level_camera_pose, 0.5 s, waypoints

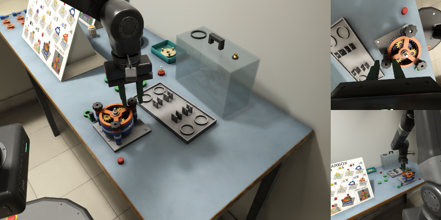R -95 480 560, 0 100 0, -95 0 -30, 32. Base. Camera 567, -1 68 73, 100 1 0
R476620390500600500405500470032 B500500500

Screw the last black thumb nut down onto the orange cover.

R476620390500600500490500400032
